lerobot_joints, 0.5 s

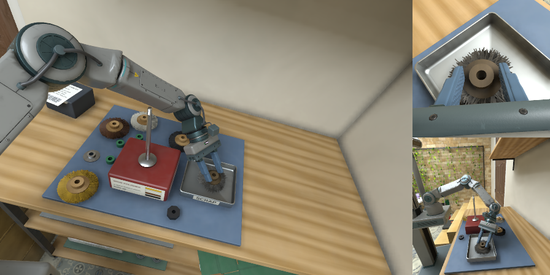R joints 10 67 -44 77 -9 54 -74, 446 -470 51, -53 -52 -67, -70 71 0, 45. Torso joints 504. Camera 51 -317 605, 70 -16 -70, -1 -98 22
{"j1.pos": 10.4, "j2.pos": 67.2, "j3.pos": -44.1, "j4.pos": 77.0, "j5.pos": -8.6, "j6.pos": 54.4, "j7.pos": -74.1, "grip.pos": 41, "t1.pos": 503.8}

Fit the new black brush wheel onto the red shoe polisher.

{"j1.pos": 9.8, "j2.pos": 65.6, "j3.pos": -44.2, "j4.pos": 77.8, "j5.pos": -9.2, "j6.pos": 54.5, "j7.pos": -74.9, "grip.pos": 45, "t1.pos": 503.8}
